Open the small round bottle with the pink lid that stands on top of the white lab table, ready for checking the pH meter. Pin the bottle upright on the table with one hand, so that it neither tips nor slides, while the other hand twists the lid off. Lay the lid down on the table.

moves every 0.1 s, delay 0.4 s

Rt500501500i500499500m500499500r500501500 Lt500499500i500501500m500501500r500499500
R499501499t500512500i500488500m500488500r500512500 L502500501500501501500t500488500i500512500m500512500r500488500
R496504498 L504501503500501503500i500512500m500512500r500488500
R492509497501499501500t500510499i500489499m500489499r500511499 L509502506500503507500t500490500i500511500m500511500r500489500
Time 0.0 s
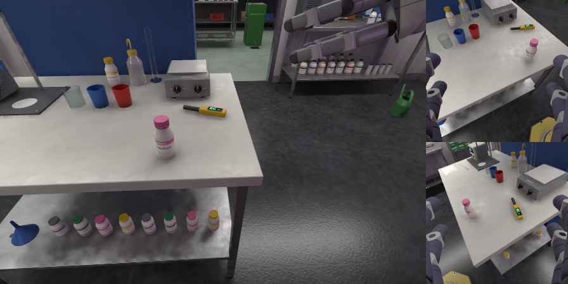C539 R551530384415539536545515588202t529383735i529616735m471616735r471384735e674598323 L389529321533554578591504459202t529617735i529383734m471383734r471617734e286559206

R488513495501498501500t500506499i500490499m500490499r500510499 L515503509499505510500t500494500i500511500m500511500r500489500
R484518493502497501500t500505500i500489500m500489500r500511500 L520505514498506514500t500495500i500511500m500511500r500489500
R480521492502497501500t500506500i500488500m500488500r500512500 L523505517498508516500t500494500i500511500m500511500r500489500
R478524491502496502500t500508500i500488500m500488500r500512500 L527506518498510518500t500493500i500511500m500511500r500489500
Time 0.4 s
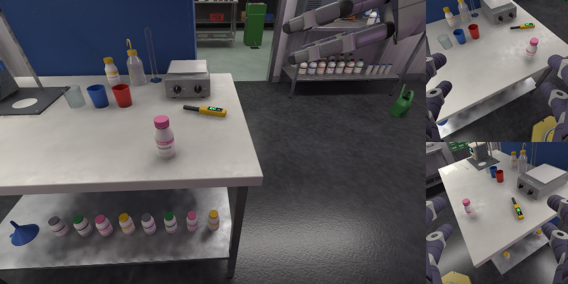C539 R550531384416539537545515588184t529395735i529605735m471605735r471395735e674599323 L390530322532555577590507458185t529605735i529395735m471395735r471605735e286559208

R476525490502496502500t500508500i500488500m500488500r500512500 L529506520498511519500t500492500i500511500m500511500r500489500
R475526490502496502500t500508500i500488500m500488500r500512500 L531506521498511519500t500492500i500511500m500511500r500489500
R475526489503496502500t500508500i500488500m500488500r500512500 L531506521498512519500t500492500i500511500m500511500r500489500
R475527490503496503500t500509500i500488500m500488500r500512500e487530494 L531507521497513519500t500491500i500512500m500512500r500489500e529477549
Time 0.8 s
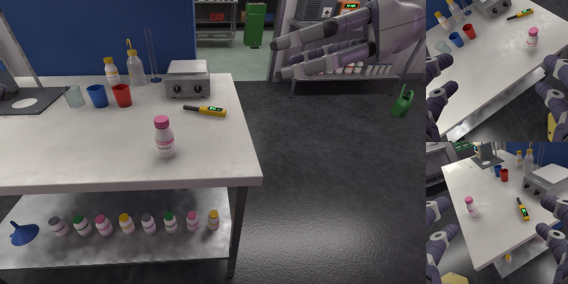C539 R542539380414537534542513590162t529403734i529591735m471591735r471409735e672605321 L399532327528562573582524447164t529597735i529408735m471408735r471592735e290555228

R475527491502496503500t500510500i500488500m500488500r500512500e486530494 L530507522497513518500t500491500i500512500m500512500r500488500
R474527491502496502500t500510500i500488500m500488500r500512500e486528495 L530507522498513517500t500491500i500512500m500512500r500488500
R474525491503496502500t500510500i500488500m500488500r500512500 L531508521498514516500t500490500i500512500m500512500r500488500e527473529
R475526491502496502500t500510500i500495500m500495500r500505500 L531509522497515516500t500490500i500512500m500512500r500488500e526473525
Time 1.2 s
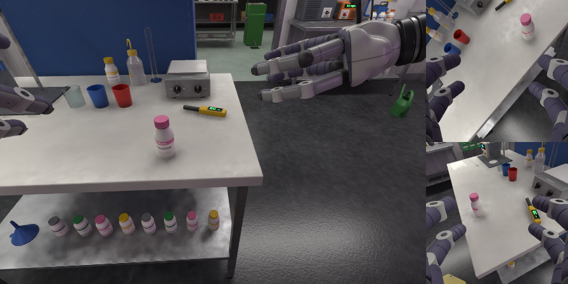C539 R532549376411534531536510593136t529414734i529576734m471576734r471424734e669615320 L411535336522572566561543433139t529587735i529422735m471422735r471578735e300547253

R475526491502496502500t500511500i500495500m500495500r500505500 L530508523497515515500t500490500i500512500m500512500r500488500e530478528
R474527492502496502500t500512500 L531510524497516514500t500489500i500512500m500512500r500488500e529479525
R474525493503497503500t500502500i500495500m500495500r500505500 L530512523497516514500t500489500i500512500m500512500r500488500e527476519
R474524493503497502500t500510499i500482498m500482498r500518498 L530511522497516513500t500488500i500512500m500512500r500488500e529481521
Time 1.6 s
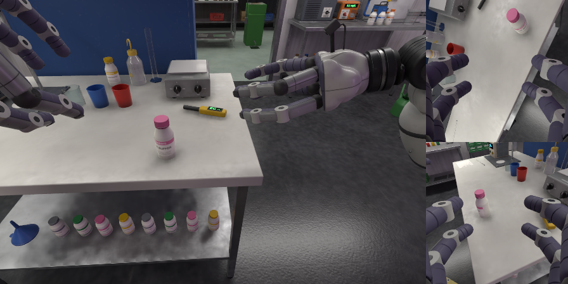C539 R520560372409530527531508595108t529427734i529561734m471561734r471439734e663626318 L424539344515580558533551421112t529574735i529437735m471437735r471563735e313537270

R474526494502497502500t500504500i500495500m500495500r500505500 L530514523497517512500t500488500i500505500m500505500r500494500e530491524
R473525496502497502500t500514499i500488498m500488498r500512498 L528517524497517512500t500488500i500506500m500506500r500494500e529489520
R474524496502497502500t500499501i500510501m500510501r500490501 L527517522497517511500t500487500i500504500m500504500r500496500e527484514
R477521497502497502500 L523516520497515509500t500497499i500506499m500506499r500494499e523489513
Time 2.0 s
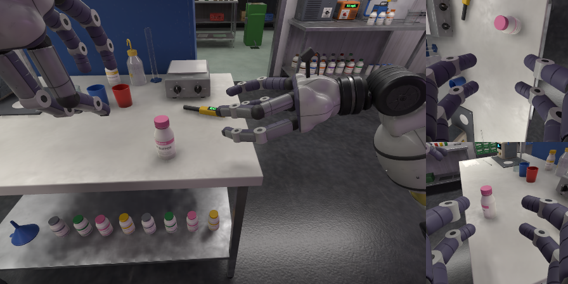C539 R509571369407527523526505597093t529437734i529556734m471556734r471444734e657637315 L437544354509587549500549413083t529560735i529452735m471452735r471548735e327526281

R478519499502497502500 L518517519497514508500t500489497i500519495m500519495r500481495
R480517500502498501500 L514518516498512506500t500495499i500506499m500506499r500494499
R485514502502499501500 L510516512499510504500t500489498i500511497m500511497r500489497
R489509501 L505512508499508503500t500502502i500490503m500490503r500511503
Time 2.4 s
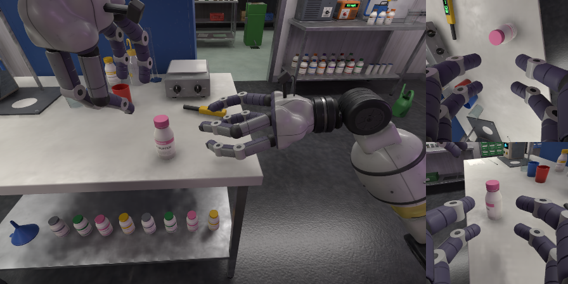C539 R498581367405524520521503598079t529446734i529551734m471551734r471449734e650646312 L448551363504591541470540413059t529544735i529459735m471459735r471541735e341519290

R493506501 L502509506500505502500r500510502
R496503501500500500500 L501505503500502501500
Lt500501500
hold
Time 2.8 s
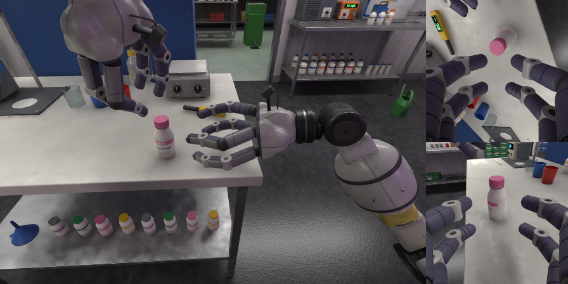C539 R490588367404521517518500598089t529442735i529557734m471557734r471443734e645652310 L454558369501593536452532418039t529535733i529471732m471471732r471529732e350520296

L500500500i500499500
Rt500502500i500499500m500499500r500501500
R498502500t500503500i500496500m500496500r500504500 L501501502499500500500
R494506501t500508499i500489499m500489499r500511499 L501504505497500500500
R487510503t500504499i500495499m500495499r500505499 L502508509494500501500
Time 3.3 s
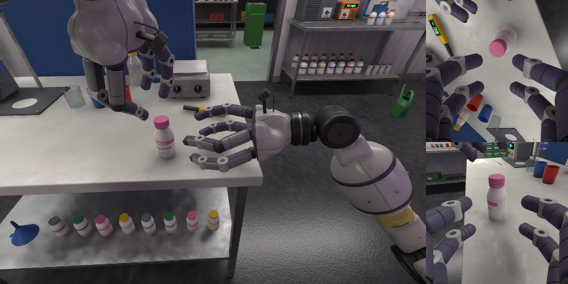C539 R488589367404521517518500598089t529442735i529557734m471557734r471443734e643653310 L454560370501594535449531420053t529540735i529461735m471461735r471540734e351521298

R480513504t500501500i500499500m500499500r500501500 L503512512491500502500e519496509
R476513505t500502500i500498500m500498500r500502500 L503515512490499503500e522494509
R473512505500500501500t500508499i500489499m500489499r500511499 L503516510489499503500e523493509
R472510505t500503500i500495500m500495500r500505500 L502518508490499503500e520491506
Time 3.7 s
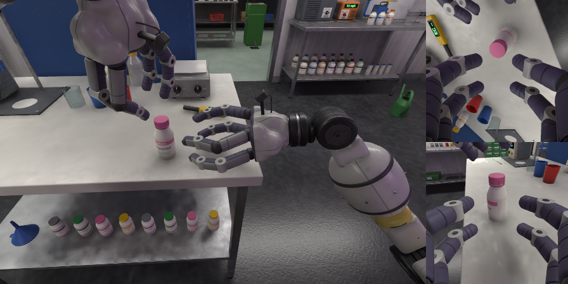C539 R487591368404521518518500598077t529448734i529551734m471551734r471449734e642653310 L454561371501595532449528419054t529540734i529460735m471461735r471540734e352522298

R472507504500500500500t500510499i500486498m500486498r500514498 L501518506490499503500e519493506
R475504504t500498501i500505501m500505501r500495501 L501517503492499502500e515498506
R478502504 L501515503495500501500e510505507
R484501503 L500511501498500501500e504505504
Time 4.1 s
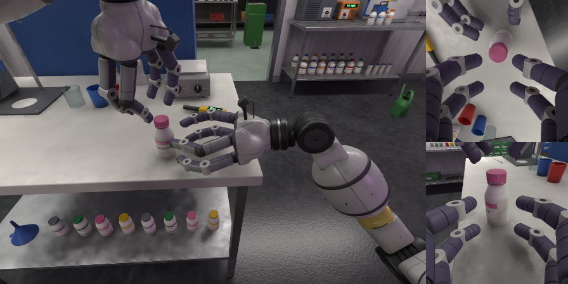C539 R476595369404520517517500599066t529453734i529545733m471545733r471455733e635657312 L456567375497599516448512415054t529540734i529460735m471461735r471540734e361520302

R490500501 L500506500
R495500501 L500503500
hold
L500501500
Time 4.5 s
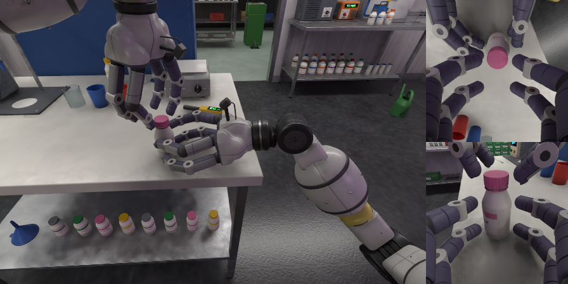C539 R466597371404521516517500599068t529452735i529547734m471547734r471454734e625658315 L456574376494600504449501414054t529540734i529460735m471461735r471540734e368519305

Rt500501500i500499500m500499500r500501500 Lt500499500i500502500m500502500
Rt500512500i500488500m500488500r500512500 Lt500488500i500513500m500513500r500489500
hold
Rt500512500i500488500m500488500r500512500 Lt500488500i500513500m500513500r500489500
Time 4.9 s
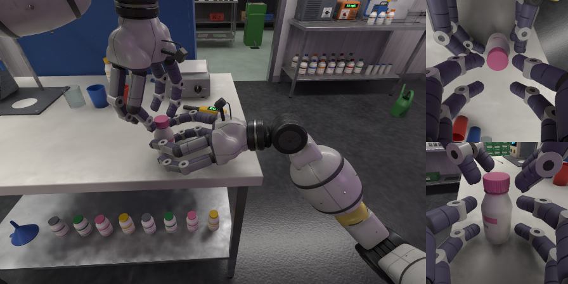C539 R464597372404521517517500598071t529452735i529548734m471548734r471452734e622658316 L456576376493600505449501414054t529540734i529460735m471461735r471540734e368520306

Rt500503499i500496499m500496499r500504499 Lt500501499i500500499m500512499r500488500
Rt500513495i500482494m500482494r500517494 Lt500502499m500506499r500489500
Rt500522491i500469488m500468488r500531488 Lm500506500r500495500
Rt500526490i500465486m500464486r500535486 Lr500495500
Ri500464487m500463486r500535487 Lt500494498i500510497m500508497r500493497
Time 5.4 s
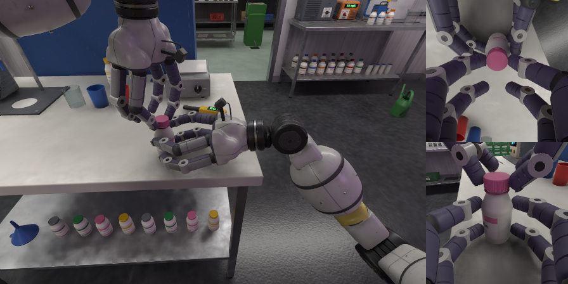C539 R464597372404521517517500598050t529462735i529538735m471539735r471462735e622658316 L456576376493600505449501414036t529530735i529469736m471473735r471529734e368520306

Lt500484494i500525491m500521490r500479490
Lt500475490i500538484m500532483r500468483
Lt500475490i500539483m500527485r500473485
Li500538484r500473487
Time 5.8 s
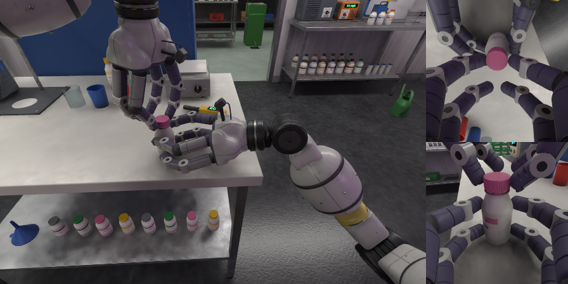C539 R464597372404521517517500598046t530465734i529536733m471537734r471464733e622658316 L456576376493600505449501414039t529532734i529468735m471482735r471520734e368520306

Lr500474487
Lm500526487
hold
hold
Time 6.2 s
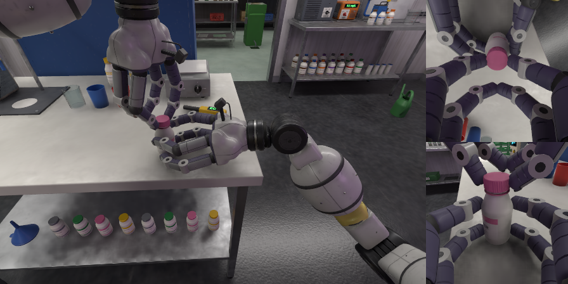C539 R464597372404521517517500598046t530465733i529536733m471537734r471464733e622658316 L456576376493600505449501414033t529529733i529471734m471491730r471510730e368520306

R500501500 L499500499499496500500
L499500498499491500500
L499500496500484500500e500484493
L498500494500475500500e500477489
L498499491500466500500e500481491
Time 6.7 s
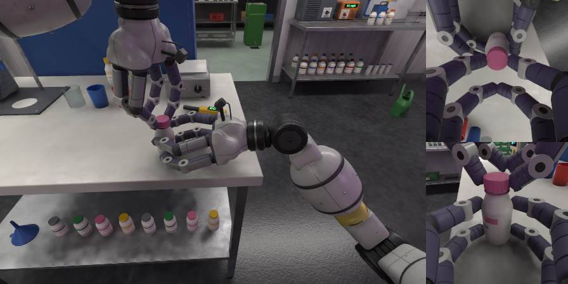C539 R464597372404521517517500598046t530465733i529536733m471537734r471464733e622658316 L456576376493600505450501413033t529529733i529471734m471491730r471510730e368520306

L499500491500460499500e499488494
R500501501 L501499489500455499500t501477492i500535486m500523489r500477489e500488494
L503499489500453499500t501476491i500536485m500524488r500476488e501488494
L505500490499451500500t500475490i500538484m500526486r500474487e502489494
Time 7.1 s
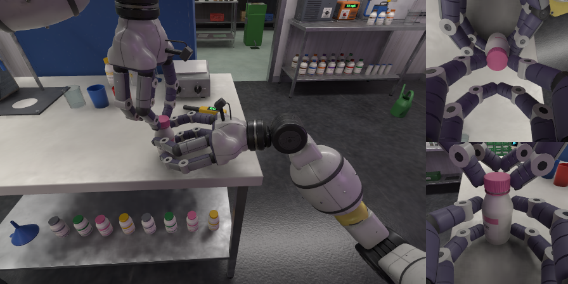C539 R464597371404521516516500599046t530465733i529536734m471537734r471464733e622658317 L455576374492600502476500403032t528529733i529471734m471491730r471510730e369515304

L507500490499450499500e503488495
L509500491499451499500e503487494
L510500493500451500500
L511499496500451500500
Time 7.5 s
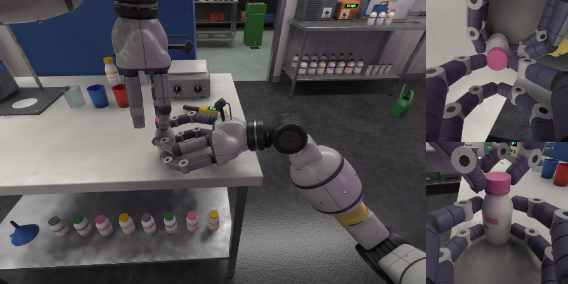C539 R464597372404521517517500599046t530465733i529536734m471537734r471464733e622658316 L456576369493600497541501409033t529529734i529471734m471491730r471510730e369509301

L512499497500451499500
R500501500500500500500 L512500500500450499500e504485492
R500501500 L512499502500451499500e504486492
L511499504500455499500e502492495
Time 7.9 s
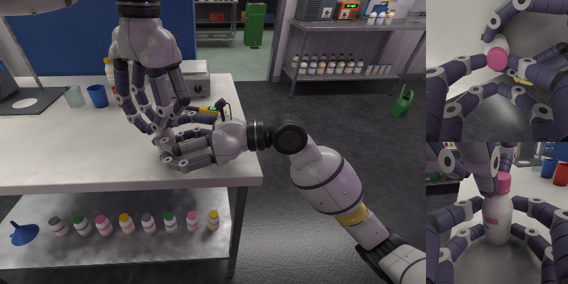C539 R464597372404520517517500599046t530465733i529537734m471537734r471464733e622659316 L460576365496600493592501460033t529529733i529471734m471491730r471510730e371503298

L509500505500457499500e501493495
L508499507500457499500e503489493
L508499509500453499500e506484490
L506499510500452499500e507482489
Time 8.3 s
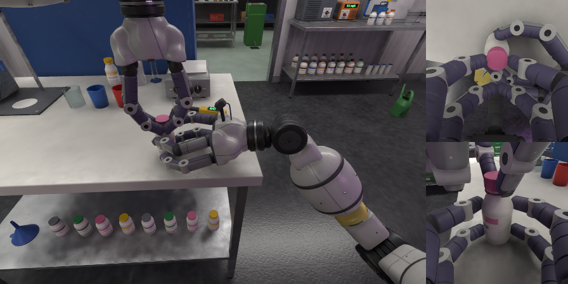C539 R464597372404520517517500599046t530465733i529537734m471537734r471464733e622659316 L465576365502600492595500532033t529529734i529471734m471491730r471510730e373497296

L504499511501452499500e507481488
L502499512501450499500e509479487
L500499513501450500500e512479486
L497499512501451500500e514479486
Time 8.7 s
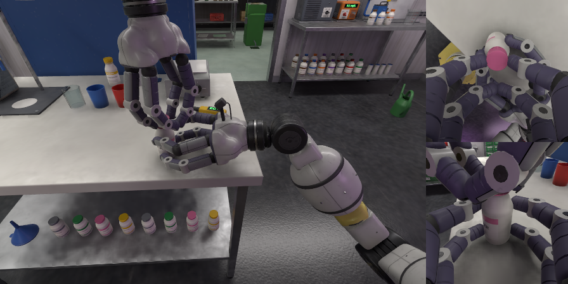C539 R464597372404521517517500599046t530465733i529537734m471537734r471464733e623658316 L469575368507600495554501584033t529529734i529471734m471491730r471510730e376492293

L495499512501451500500e515478485
L493499510501451500500t501475490i499537484e517478484
L492499509501452500500i499537484e519478484
L490499507500452500500i499537484e522479484
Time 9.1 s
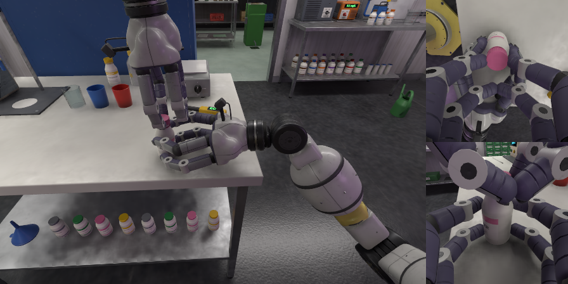C539 R464597372404521517517500599046t530465733i529537734m471537734r471464733e623658316 L470575374509600501484501599033t529529733i529471734m471491730r471510730e381484288

Rt500523492i500464486m500462485r500534488 L489498506500451500500i499538484
L488497504500453501500i499538484e514488490
L489496501500458501500i499537484e497500500
L491497501500468501500i499537484e491505503
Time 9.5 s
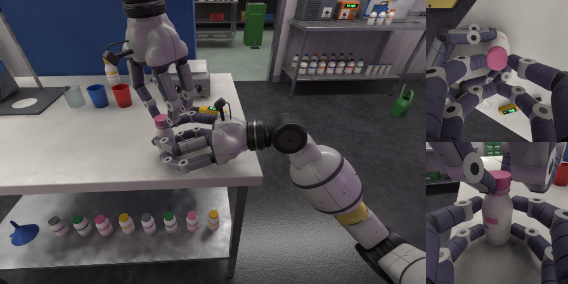C539 R464597372404521517517500599046t530465733i529536734m471537734r471464733e622658317 L467575378506600506422501562033t529529734i529471734m471491730r471510730e389476282

L494498500500478500500i499537484e497502500
L498498500500488500500i499537484e502498498
Li499537484
L499500500i499537484
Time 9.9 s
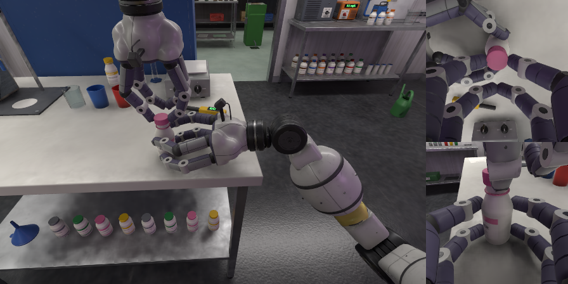C539 R464597372404521517517500599046t530465733i529536733m471537734r471464733e622659316 L462574380501600508400501500033t530529733i529471734m471491730r471510730e394471278

Li499537484
Li499537484
L500498500i499537484
L500494500i499537484
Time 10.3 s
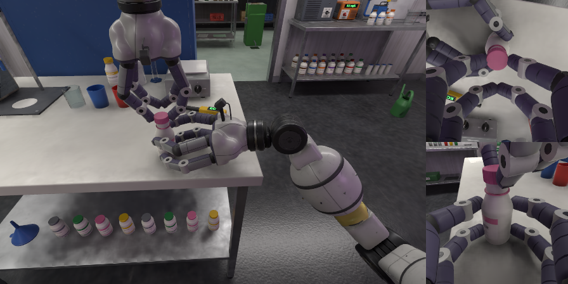C539 R464597372404521517517500599046t530465733i529536733m471537734r471464733e623659316 L461573380500600509401501484032t530529733i529471734m471491730r471510730e393471278

L498487499i499537484
Ri500466487m500464486r500533489 L495481499i499537485
Rt500511497i500483495m500482495r500516496 L488479497i499537485
Rt500499500i500500501m500500501r500500501 L478482495i499537485
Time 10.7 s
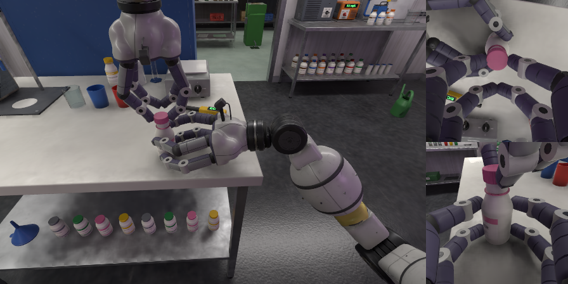C539 R464597372404521517517500599046t530465733i529536733m471537734r471464733e622658316 L461573380500600509401501485033t530529734i529471734m471491730r471510730e393471278

Rt500498500i500502500m500502500r500498500 L468488493i499537485
Rt500496500i500504500m500504500r500496500 L463494492i499537485e465503491
Rt500489500i500512500m500511500r500488500 L462502491i499537485e460508493
Rt500478500i500521500m500521500r500479500 L460509491i499537485e463508492
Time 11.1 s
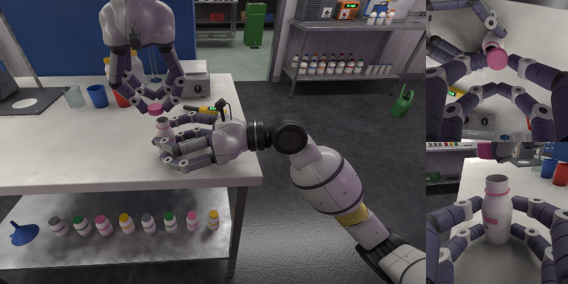C539 R464597372404520517517500599047t530464734i529537734m471537734r471463733e622659316 L457565379499600509401501485032t530529734i529471734m471491730r471510730e391469276

R503499499t500483500i500516500m500516500r500484500 L464516491i499537485
R507499499t500492500m500508500 L469523493i499537485
R515499498 L476531495
R524498496 L482536496
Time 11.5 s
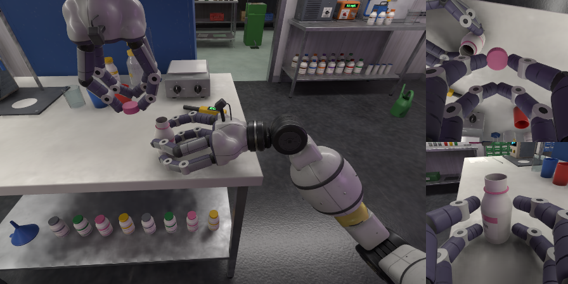C539 R464598372404521517517500599065t530454734i529545734m471546734r471455734e623659316 L442564375500600509401501485033t530529734i529471734m471491730r471510730e378469271

R532496494 L489537497
R537493494 L494537498e486516511
R539489494 L496536499e485520513
R539487494 L498535500e490517512
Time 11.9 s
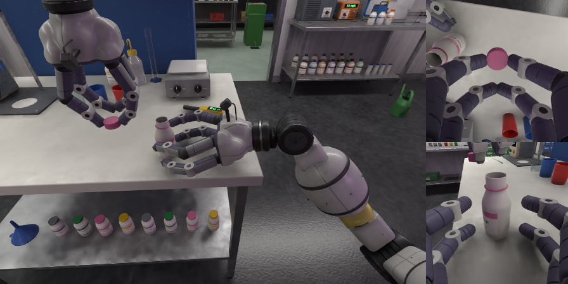C539 R468597371404520517517500598090t530442734i529558734m471558734r471443734e626658315 L430575373500600509401501485032t530529734i529471734m471491730r471510730e366472268

R538484494 L499531500
R537482494r500500501 L500527500
R533482494 L499522500
R529483495e519490494 L500518499
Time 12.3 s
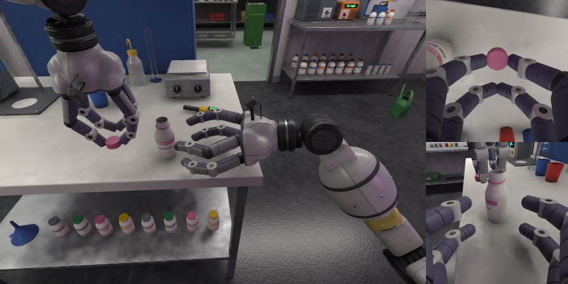C539 R484594368404520518518500598090t530442734i529558734m471558734r471442734e639656309 L427590372500600509401501485032t530529734i529471734m471491730r471510730e360478272

R522486497 L500513500
R515490498 L500509500
R508494499
L500502500
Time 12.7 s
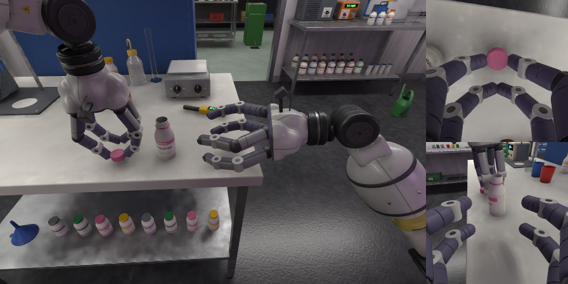C539 R499586365404520518518500598090t530442734i529558734m471558734r471442735e651651306 L427601372500600508401501485032t530529734i529471734m471491730r471510730e358483275

hold
hold
L500500500
hold
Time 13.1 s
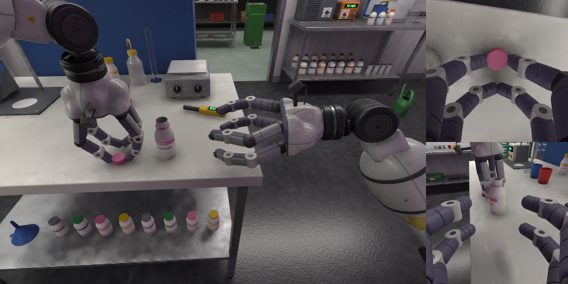C539 R504583365404521517517500598090t530442734i529558734m471558734r471442735e656648304 L427604372499600508401501485032t530529733i529471734m471491730r471510730e358484276

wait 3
Lt500486495i500521493m500515493r500485493
Lt500499500i500502500m500502500r500498500
Lt500502500i500498500m500498500r500502500
Lt500504500i500496500m500495500r500505500
Lt500509500i500491500m500485501r500515501
Lt500511500i500490500m500478502r500521502
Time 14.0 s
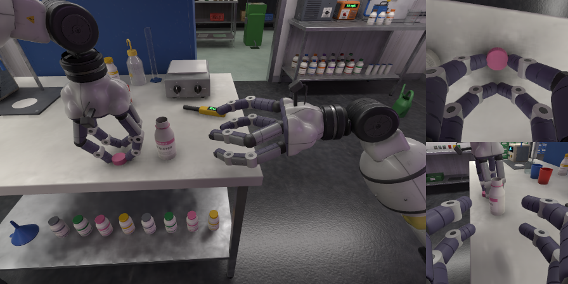C539 R504583365404520517517500599090t530442734i529558734m471558734r471442735e656648304 L427604372499600508401501485033t530529734i529471734m471491730r471511730e358484276

Lt500510501i500490500m500480503r500518503
Lt500507500i500493500r500511502
L500499500t500517500i500483500m500483501r500517501
L500495500t500520500i500488500m500484501r500516501
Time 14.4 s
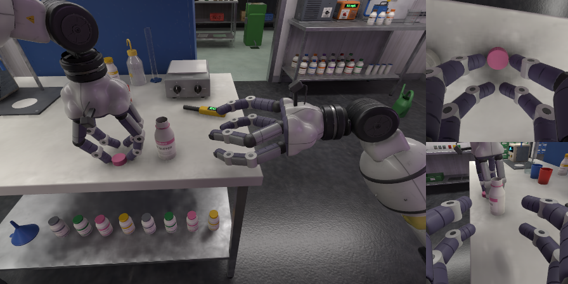C539 R504583365404520517517500599090t530442734i529558734m471558734r471442735e656648304 L427604372499600508401501485047t530537734i529465734m471480732r471521731e358484276

L499487499t500510500i500494500
L498476497502500500500t500495500i500502500
L497467493504500500500t500491500r500502500
L496461488507500500500t500493500
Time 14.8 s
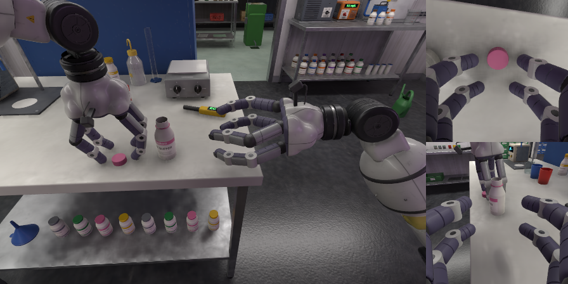C539 R504583365404520517517500599090t530442734i529558734m471558734r471442735e656648304 L427604372499600508401501485077t530553734i529450734m471459734r471542734e358484276

L494459483509500499500t500510500i500489500m500487500r500513500
L492459479510500499500r500513500
L490461477510500499500
L490464475509500499500i500496500m500496500e470496458
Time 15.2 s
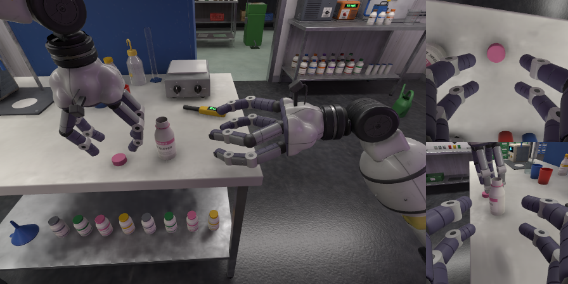C539 R504583365404520517517500599090t530442734i529558734m471558734r471442735e656648304 L426593370500599513401502485078t530552734i529449734m471450735r471550734e357480271

L489467475509500499500e468503462
L488472476507500499500e467509468
L492478479505500499500e471513478
L494486486503499500500e482509486
